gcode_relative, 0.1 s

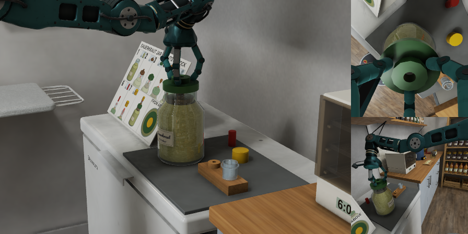R 599 284 261, 1 -1 -100, 52 -86 1, 59, tips 0 -37 152, 33 19 152, -33 19 152. Base. Camera 116 -1259 663, 28 91 -31, 96 -29 -1

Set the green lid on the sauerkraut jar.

G91 G1 X0.0 Y0.0 Z0.0 A0.0 B0.0 C-2.2 S51.5
M100 (thumb) 0.0 1.1 0.0
M100 (index) -0.9 -0.5 0.0
